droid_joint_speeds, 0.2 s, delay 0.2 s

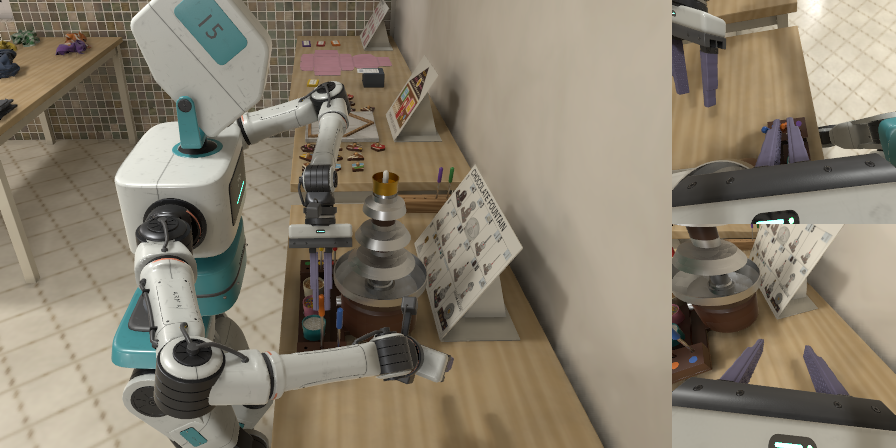R joints 86 74 -98 97 -50 43 -59, 530 -265 136, 38 66 -64, 87 -50 0, 74. L joints 108 8 -101 110 -82 47 13, 322 -157 178, 1 -50 -87, -100 -2 0, 12. Torso joints 331. Base. Camera 336 -1056 910, 1 86 -51, 100 -2 0

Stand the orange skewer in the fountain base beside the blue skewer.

[0.00, 0.00, 0.00, 0.00, 0.00, 0.00, 0.00, 0.42, -0.10, -0.08, -0.10, -0.09, -0.09, -0.05, 0.00, 1.00, 0.000, 0.000, 0.000, 0.00]
